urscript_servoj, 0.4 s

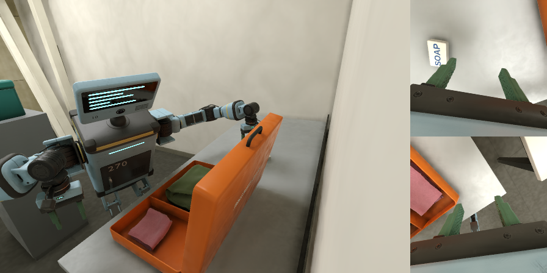R joints 136 63 -85 122 -74 102 67, 414 -287 204, -1 0 -100, -10 -99 0, 59. L joints 113 90 -71 83 89 -103 -33, 395 648 157, 0 -1 -100, -44 -90 1, 81. Torso joints 362. Base. Camera 1099 -240 678, -73 56 -39, 63 77 -7
servoj([2.3650, 1.0960, -1.4901, 2.1236, -1.2896, 1.7763, 1.1621]) # right
rq_move(119) # right
servoj([1.9787, 1.5720, -1.2310, 1.4563, 1.5539, -1.7928, -0.5716]) # left
rq_move(68) # left
set_torso([0.362])
set_base([0.000, 0.000, 0.0000])

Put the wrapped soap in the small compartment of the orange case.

servoj([2.3938, 1.1498, -1.5098, 2.1560, -1.2788, 1.7770, 1.0840]) # right
servoj([1.9524, 1.5080, -1.2335, 1.1732, 1.4853, -1.7462, -0.7509]) # left
set_base([0.000, 0.000, 0.0001])
